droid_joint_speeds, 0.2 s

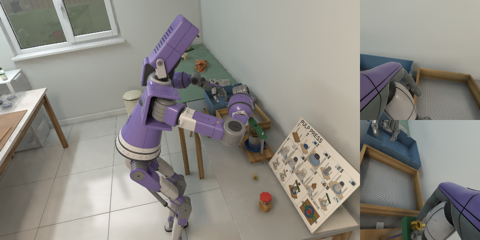R joints 92 34 -71 106 57 -65 9, 526 -13 184, 17 -10 -98, 54 84 1, 8, tips 13 30 124, 16 62 125, 6 44 65, -10 42 57. L joints 4 60 10 122 57 -44 58, 454 284 142, 22 -60 -77, -94 -34 0, 27, tips 15 -18 124, 15 -76 126, 6 -43 74, -10 -40 66. Torso joints 457. Base. Camera 33 -1211 998, 7 84 -54, 98 -16 -12

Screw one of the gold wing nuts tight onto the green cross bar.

[-0.01, 0.04, 0.01, 0.06, 0.00, -0.01, 0.02, 0.85, 0.002, -0.023, 0.007, -0.001, 0.031, 0.003, 0.000, 0.000, 0.012, 0.000, 0.000, 0.006, 0.00, 0.00, 0.00, 0.00, 0.00, 0.00, 0.00, 0.72, 0.000, 0.000, 0.000, 0.000, 0.000, 0.000, 0.000, 0.000, 0.000, 0.000, 0.000, 0.000, 0.000, 0.000, 0.000, 0.00]
